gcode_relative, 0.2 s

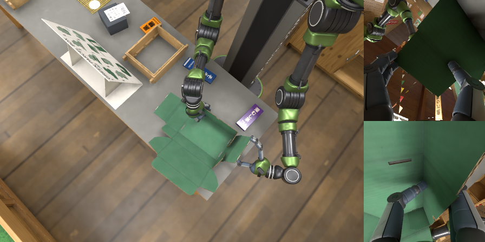R 478 83 22, -36 33 -87, -93 -20 31, 0, tips 0 -2 142, 12 11 144, -12 12 144. L 507 319 105, -4 -99 17, 79 -13 -60, 104, tips 0 60 146, 12 -62 146, -12 -61 147. Base. Camera 865 214 1167, -24 -16 -96, -67 74 5

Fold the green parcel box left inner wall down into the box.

T1 M100 (thumb) 0.0 6.8 -7.9
T1 M100 (index) 0.0 1.9 1.8
T1 M100 (middle) 0.0 4.5 5.4
T2 G91 G1 X30.5 Y-3.9 Z-13.1 A3.0 B2.5 C1.5 S112.2
T2 M100 (thumb) 0.0 2.2 -0.9
T2 M100 (index) 0.0 -3.2 -0.4
T2 M100 (middle) 0.0 -3.1 -0.1
